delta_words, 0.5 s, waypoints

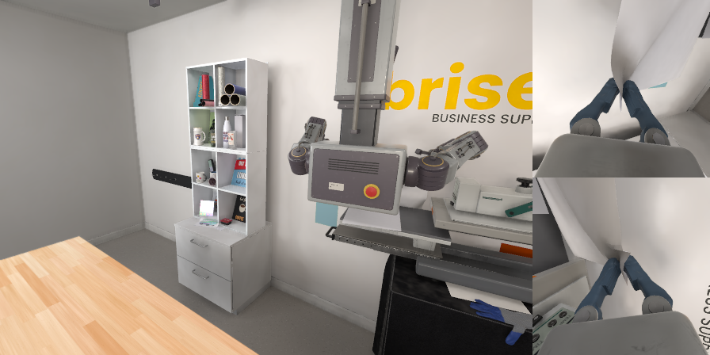R 861 212 1378, 16 38 91, 2 -92 39, 1. L 436 211 1608, 63 38 68, -28 93 -25, 1. Base. Camera 1671, 0 22 97, 100 -1 0

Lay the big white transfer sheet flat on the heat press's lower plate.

R left 32 down 96 near 62 tipnear 21 tipleft 12 close 1 L left 33 down 96 near 62 tipnear 21 tipleft 12 close 1 B500500500
